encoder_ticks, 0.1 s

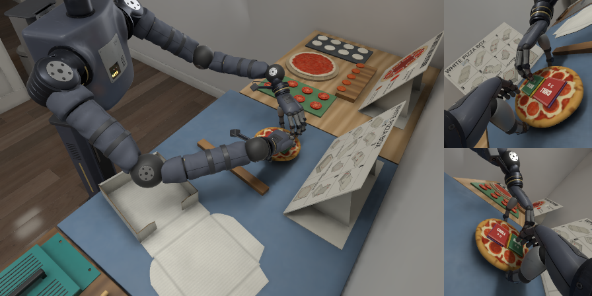R joints 51 16 -42 63 79 -50 -46, 682 -25 48, 19 32 -93, 46 81 37, 68, tips 13 3 124, 21 85 125, 4 85 126, -13 86 122, -28 88 109. L joints 52 17 -35 54 79 -53 -52, 716 84 48, 21 -29 -93, -52 77 -36, 66, tips 11 -4 124, 21 -85 126, 4 -86 125, -12 -86 122, -28 -88 109. Torso joints 719. Base. Camera 614 -795 821, -12 68 -72, 98 20 3
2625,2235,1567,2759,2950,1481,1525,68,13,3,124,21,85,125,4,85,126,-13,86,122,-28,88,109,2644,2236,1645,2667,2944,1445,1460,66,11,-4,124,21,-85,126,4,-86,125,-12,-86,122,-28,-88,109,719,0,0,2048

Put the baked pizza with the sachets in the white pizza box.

2634,2244,1568,2788,2942,1469,1557,52,16,14,125,21,86,125,4,85,126,-13,87,122,-28,88,109,2651,2244,1643,2699,2934,1434,1497,51,19,-13,124,21,-85,126,4,-86,125,-13,-87,122,-28,-88,109,719,0,0,2048
